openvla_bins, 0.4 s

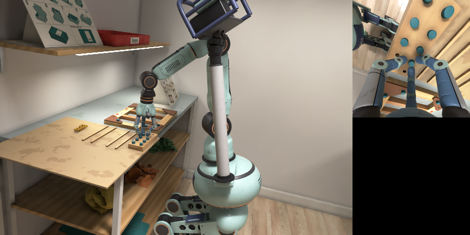R -153 72 1323, -12 95 30, -95 -20 24, 22, tips 0 -19 147, 16 9 147, -16 10 146. Base. Camera 534, 12 -95 -31

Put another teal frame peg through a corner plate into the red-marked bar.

128 128 128 128 128 128 11 128 134 128 124 125 128 133 125 127 128 128 128
